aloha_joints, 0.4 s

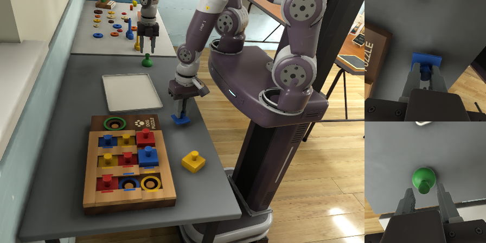R joints 51 23 32 95 1 30 -134, 300 -480 77, 0 1 -100, 99 -12 0, 40. L joints -40 12 43 108 0 17 -41, 284 -3 56, -1 0 -100, -99 -16 1, 20. Torso joints 639. Base. Camera 588 718 603, -32 -73 -60, -94 31 12
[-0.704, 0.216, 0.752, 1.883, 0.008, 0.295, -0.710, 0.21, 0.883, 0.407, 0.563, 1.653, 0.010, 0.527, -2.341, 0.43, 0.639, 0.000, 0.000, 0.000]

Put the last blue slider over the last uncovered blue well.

[-0.480, 0.108, 0.693, 1.942, 0.032, 0.398, -1.012, 0.11, 0.883, 0.407, 0.563, 1.653, 0.009, 0.526, -2.341, 0.43, 0.639, 0.000, 0.000, 0.000]
